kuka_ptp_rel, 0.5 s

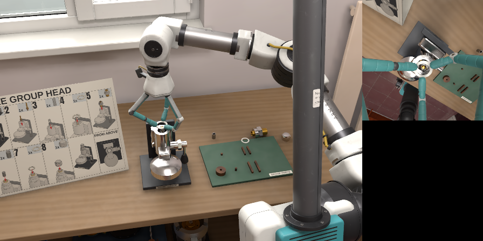R joints 135 -3 -96 62 -62 97 -25, 568 181 168, 0 0 -100, 0 -100 0, 28, tips 0 -18 166, 20 11 167, -19 10 167. Torso joints 143. Base. Camera -351 365 928, 76 -20 -61, -27 -96 -2

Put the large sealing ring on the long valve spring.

PTP_REL {A1 -0.82, A2 -0.25, A3 -0.48, A4 0.32, A5 -0.43, A6 -0.42, A7 0.22}
GRIP(13.8)
